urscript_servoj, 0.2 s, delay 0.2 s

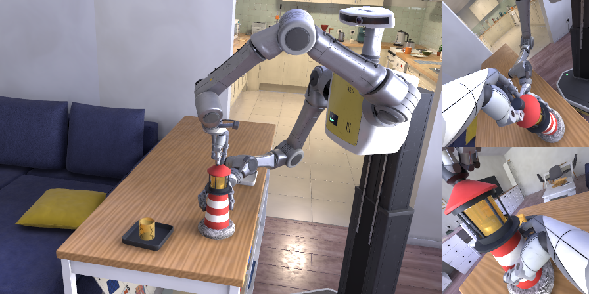R joints 7 18 -21 101 -145 33 -124, 575 -4 98, 22 85 -47, 97 -26 0, 79, tips 10 1 134, 25 95 136, 7 97 136, -11 97 131. L joints 125 21 -141 81 -155 -53 -115, 574 -1 279, 0 0 -100, 48 88 0, 28, tips 15 -28 134, 24 -73 136, 5 -72 135, -11 -66 132. Torso joints 850. Base. Camera 935 1277 829, -26 -90 -36, -97 26 4
servoj([0.1169, 0.3173, -0.3688, 1.7665, -2.5348, 0.5809, -2.1661]) # right
rq_move(62) # right
set_thumb([0.010, 0.001, 0.134]) # right
set_index([0.025, 0.095, 0.136]) # right
set_middle([0.007, 0.097, 0.136]) # right
set_ring([-0.011, 0.097, 0.131]) # right
servoj([2.1802, 0.3697, -2.4589, 1.4211, -2.7122, -0.9284, -2.0000]) # left
rq_move(186) # left
set_thumb([0.015, -0.028, 0.134]) # left
set_index([0.024, -0.073, 0.136]) # left
set_middle([0.005, -0.072, 0.135]) # left
set_ring([-0.011, -0.066, 0.132]) # left
set_torso([0.850])
set_base([0.000, 0.000, 0.0000])

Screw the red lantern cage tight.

servoj([0.1178, 0.3190, -0.3700, 1.7657, -2.5322, 0.5791, -2.1670]) # right
rq_move(2) # right
set_thumb([0.009, -0.010, 0.133]) # right
set_index([0.025, 0.111, 0.135]) # right
set_middle([0.007, 0.113, 0.135]) # right
set_ring([-0.011, 0.113, 0.131]) # right
rq_move(115) # left
set_thumb([0.012, -0.013, 0.134]) # left
set_index([0.024, -0.088, 0.136]) # left
set_middle([0.007, -0.089, 0.135]) # left
set_ring([-0.011, -0.086, 0.132]) # left
set_base([0.000, 0.000, 0.0007])
